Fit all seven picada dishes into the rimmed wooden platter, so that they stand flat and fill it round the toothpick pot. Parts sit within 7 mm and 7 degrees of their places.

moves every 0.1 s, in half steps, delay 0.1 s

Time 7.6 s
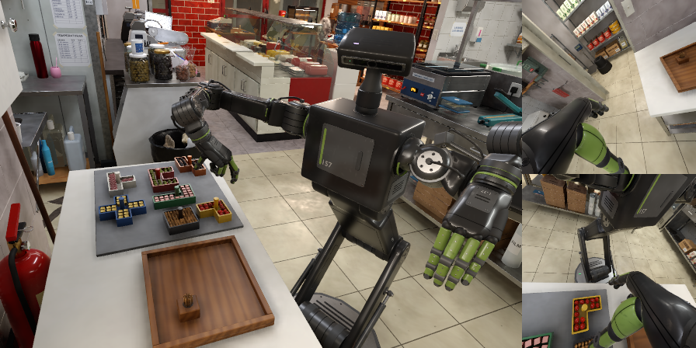C527 R473622486484596522598519489096t515488623i523606624m506606625r490540566l479539560e462579546 L584592362500600501571499570096t515512623i521394624m504394625r487393622l472396602e664588380

R494516524484478484500e511508529
R496514520485482485500
R497512519486486488500
R498510517488488489500
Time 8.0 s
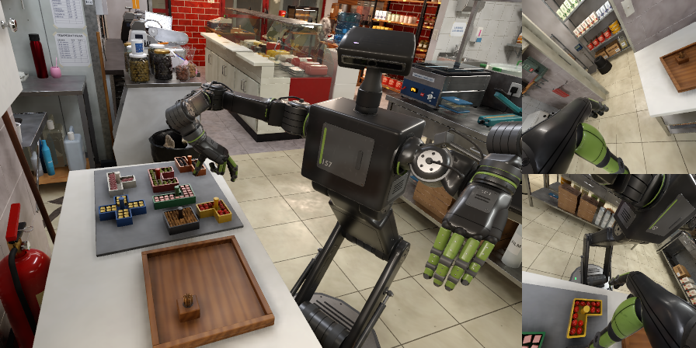C527 R472626491494599509600506502096t515488623i523606624m506606625r490540566l479539560e465581553 L584592362500600501571499570096t515512623i521394624m504394625r487393622l472396602e664588380

R499508513489490492500
R499504511492492493500
R501502507494494494500
R500502504
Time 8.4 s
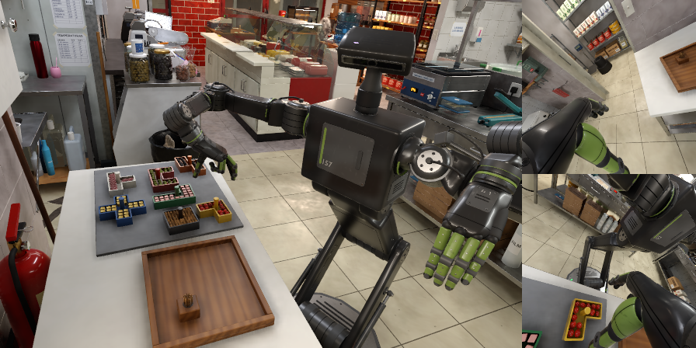C527 R472627493499600501600501509096t515488623i523606624m506606625r490540566l479539560e466583556 L584592362500600501571499570096t515512623i521394624m504394625r487393622l472396602e664588380

hold
hold
hold
R502502501t500511501i500485501m500488500
R502506501
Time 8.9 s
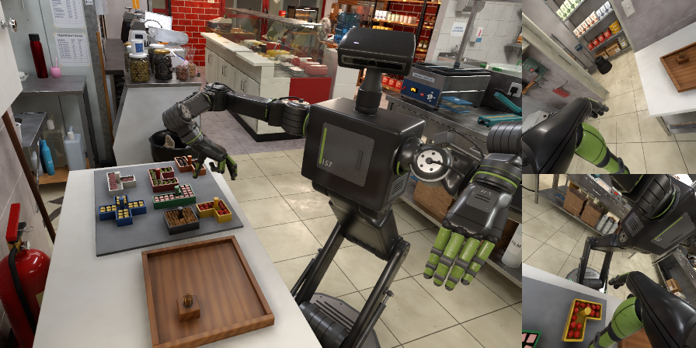C527 R472628493500600500600500510096t515488623i523605624m506606625r490540566l479539560e467583557 L584592362500600501571499570096t515512623i521394624m504394625r487393622l472396602e664588380

R502514501t500514501i501488500m500488500
R502518501500498500500t500512500i501489500m500488500
R501520503t500512500i500488500m500488500
R501522503499498502500t500512500i500488500m500488500
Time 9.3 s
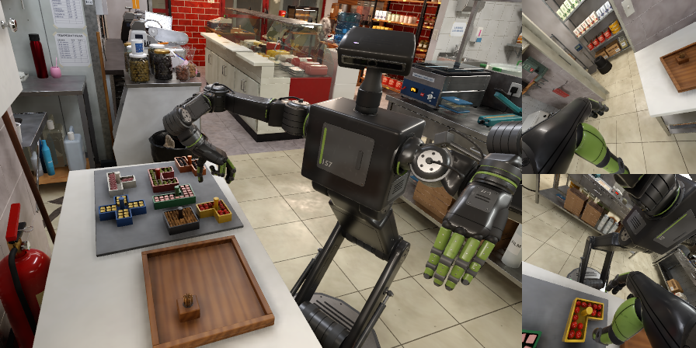C527 R472631493500600500599500511066t515506625i524585626m506588625r490540566l479539560e467583557 L584592362500600501571499570096t515512623i521394624m504394625r487393622l472396602e664588380

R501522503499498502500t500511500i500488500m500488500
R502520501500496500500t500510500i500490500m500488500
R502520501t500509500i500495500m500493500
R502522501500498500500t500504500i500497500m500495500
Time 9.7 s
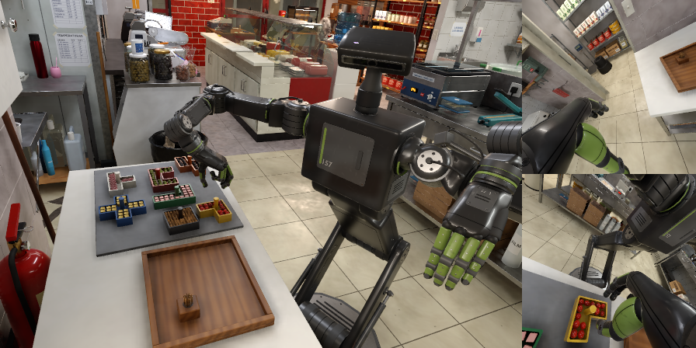C527 R472636494500600500599500513038t515519625i524571626m506573625r490540566l479539560e467585557 L585592362500600501571499570096t515512623i521394624m504394625r487393622l472396602e664588380

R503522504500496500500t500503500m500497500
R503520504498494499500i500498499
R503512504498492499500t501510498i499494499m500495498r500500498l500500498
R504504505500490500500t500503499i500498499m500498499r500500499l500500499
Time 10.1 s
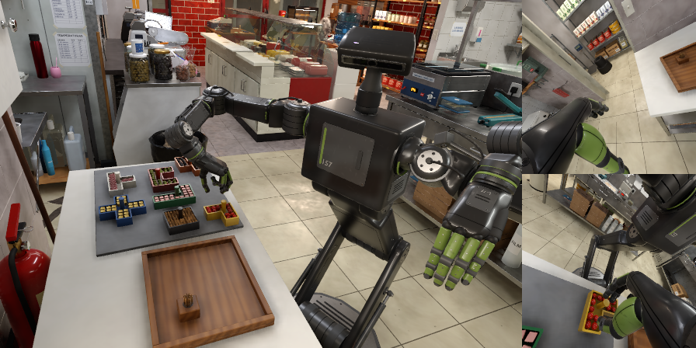C527 R472641494500600500599500516031t515523624i524568625m506569625r490540566l479539560e466586556 L584592362500600501571499570096t515512623i521394624m504394625r487393622l472396602e664588380

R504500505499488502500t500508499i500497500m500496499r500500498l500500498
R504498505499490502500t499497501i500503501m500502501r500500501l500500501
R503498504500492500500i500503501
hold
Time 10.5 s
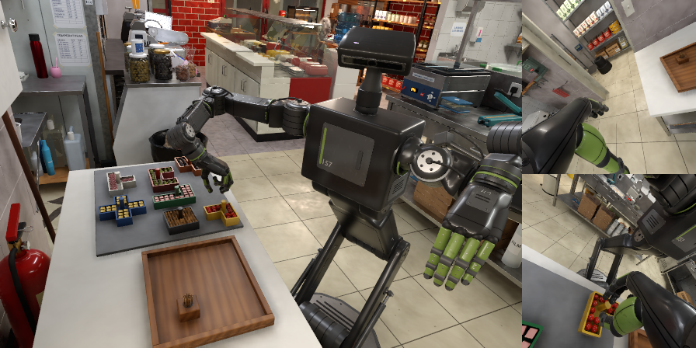C527 R473641495500600500597500523024t515528624i523567625m506567625r490540565l479539559e466586556 L584592362500600501571499570096t515512623i521394624m504394625r487393622l472396602e664588380

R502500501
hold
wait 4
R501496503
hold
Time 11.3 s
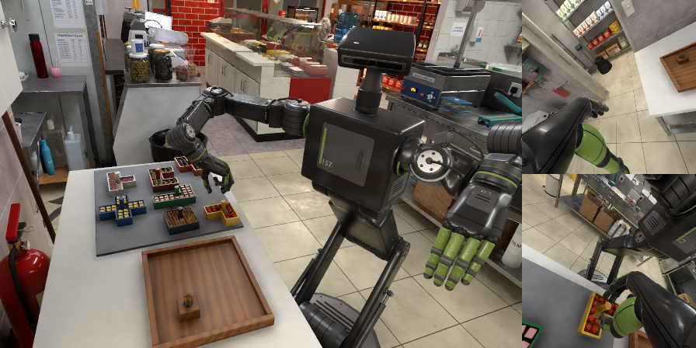C527 R473641495500600500597500524028t515525624i524568625m506569625r490540566l479539560e466586556 L584592362500600501571499570096t515512623i521394624m504394625r487393622l472396602e664588380

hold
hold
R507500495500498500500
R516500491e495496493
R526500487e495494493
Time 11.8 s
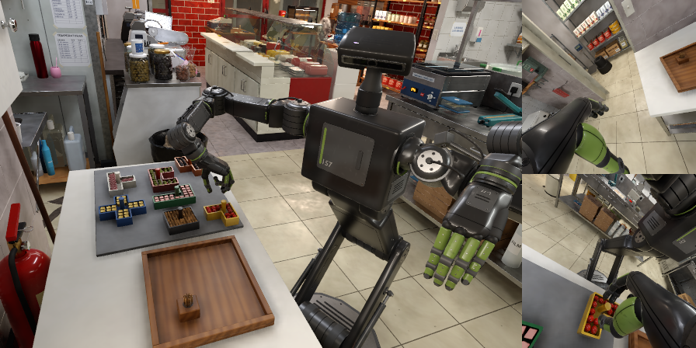C527 R474641495500600500597500525028t515525624i524568625m506569625r490540566l479539560e466586555 L584592362500600501571499570096t515512623i521394624m504394625r487393622l472396602e664588380

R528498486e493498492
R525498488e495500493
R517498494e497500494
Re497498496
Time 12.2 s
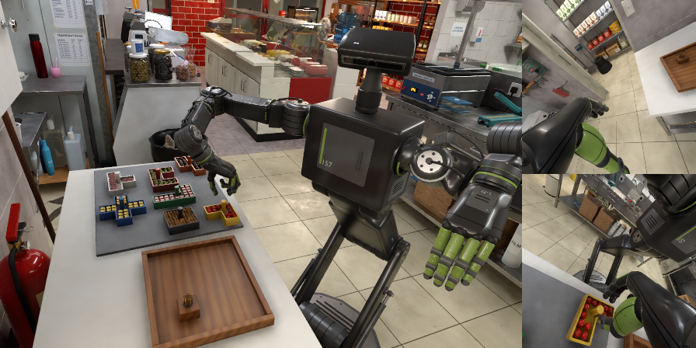C527 R479641492500600500597500525028t515525624i524568625m506569625r490540566l479539560e465585554 L585592362500600501571499570096t515512623i521394624m504394625r487393622l472396602e664588380

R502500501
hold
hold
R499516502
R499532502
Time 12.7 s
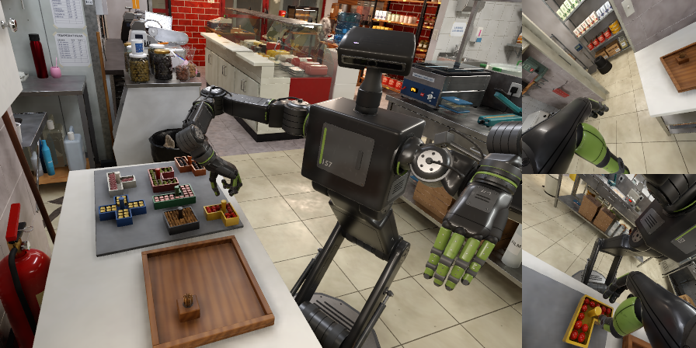C527 R480641491500600500597500525028t515525624i524568625m506569625r490540566l479539560e465585553 L584592362500600501571499570096t515512623i521394624m504394625r487393622l472396602e664588380

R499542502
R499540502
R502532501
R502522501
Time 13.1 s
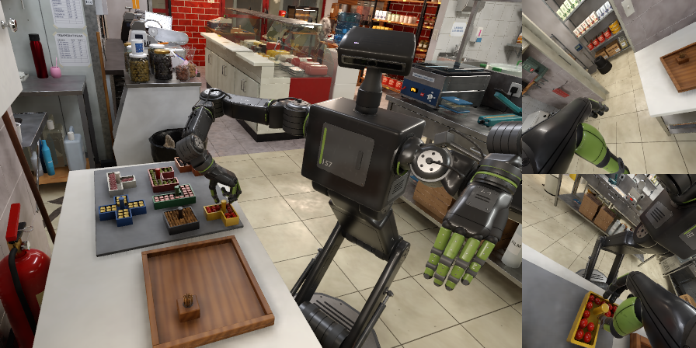C527 R480649492500600500597500525028t515525624i524568625m506569625r490540566l479539560e465587553 L584592362500600501571499570096t515512623i521394624m504394625r487393622l472396602e664588380

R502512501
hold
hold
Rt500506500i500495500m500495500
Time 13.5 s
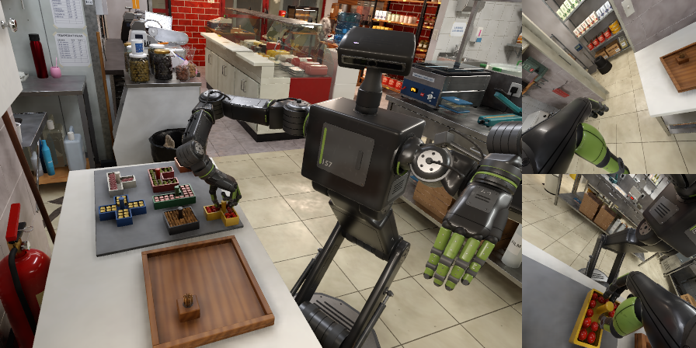C527 R480653491500600500597500525028t515525624i524568625m506569625r490540566l479539560e464588552 L584592362500600501571499570096t515512623i521394624m504394625r487393622l472396602e664588380

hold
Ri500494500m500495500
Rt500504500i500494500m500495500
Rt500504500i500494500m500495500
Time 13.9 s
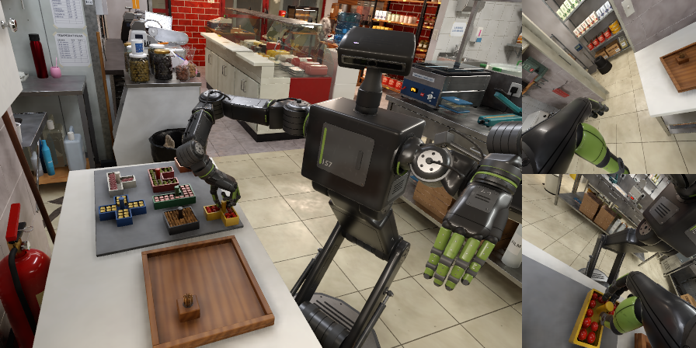C527 R480653491500600500597500525017t515531624i524563626m506563625r490540566l479539560e464588552 L584592362500600501571499570096t515512623i521394624m504394625r487393622l472396602e664588380

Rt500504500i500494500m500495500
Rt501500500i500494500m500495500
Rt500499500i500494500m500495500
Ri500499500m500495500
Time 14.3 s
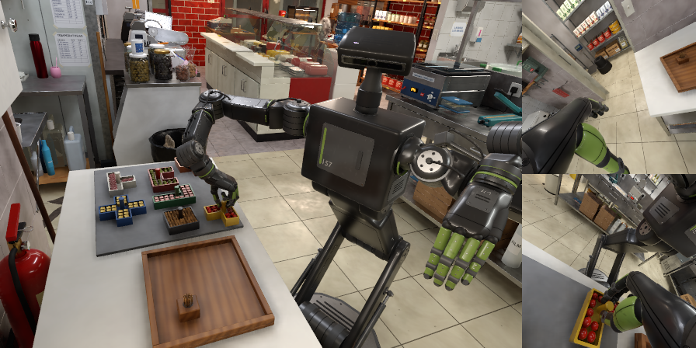C527 R480653491500600500597500525009t515533625i524556626m506557626r490540566l479539560e464588552 L584592362500600501571499570096t515512623i521394624m504394625r487393622l472396602e664588380

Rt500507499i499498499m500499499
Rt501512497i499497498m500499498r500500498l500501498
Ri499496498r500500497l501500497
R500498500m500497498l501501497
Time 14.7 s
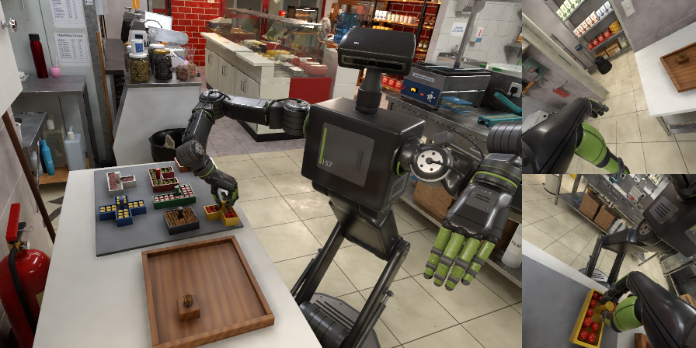C527 R480653491500600500597500525006t515535625i524555626m506557625r490540565l478539558e464588552 L584592362500600501571499570096t515512623i521394624m504394625r487393622l472396602e664588380

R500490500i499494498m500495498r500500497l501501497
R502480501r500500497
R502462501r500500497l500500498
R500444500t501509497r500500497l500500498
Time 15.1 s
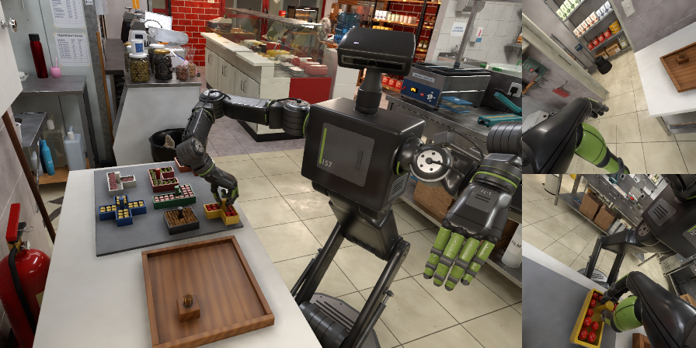C527 R480650491500600500597500525006t515535624i524555626m506557625r490540561l479540555e464588552 L584592362500600501571499570096t515512623i521394624m504394625r487393622l472396602e664588380

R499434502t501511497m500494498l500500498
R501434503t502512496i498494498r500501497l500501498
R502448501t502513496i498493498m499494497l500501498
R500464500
